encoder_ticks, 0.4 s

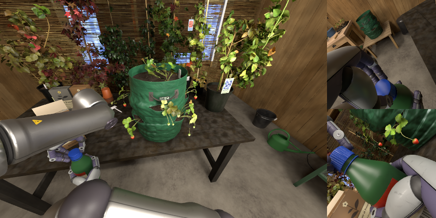R joints -64 75 93 68 -93 64, 464 207 147, 85 51 14, 51 -86 -2, 42, tips 18 26 135, 26 88 137, 5 80 137, -15 82 133. L joints -37 26 102 -45 96 142, 439 182 255, 3 6 -100, 1 -100 -6, 31, tips 17 -27 137, 24 -73 138, 6 -74 137, -13 -68 134. Camera 50 -36 660, 74 -33 -59, -41 -91 0
1315,2896,3101,2816,993,2772,42,18,26,135,26,88,137,5,80,137,-15,82,133,1621,2341,3206,1538,3143,3668,31,17,-27,137,24,-73,138,6,-74,137,-13,-68,134

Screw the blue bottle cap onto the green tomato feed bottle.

1319,2878,3160,2761,1009,2816,27,22,58,125,24,66,134,5,71,135,-15,77,133,1613,2309,3263,1496,3087,3600,16,20,-63,124,23,-50,130,5,-60,131,-14,-69,134
